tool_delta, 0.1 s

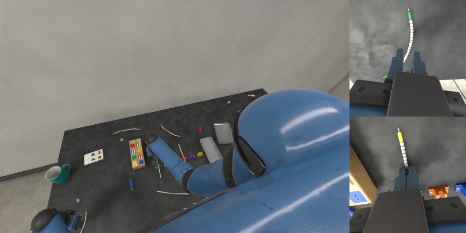R -123 912 403, 0 100 0, 96 0 27, 5. L -470 867 43, 0 100 0, 100 0 2, 20. Base. Camera 927, 0 77 64, 100 0 0

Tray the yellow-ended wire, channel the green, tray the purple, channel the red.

R500500485500500500495 L500500500 B500500500
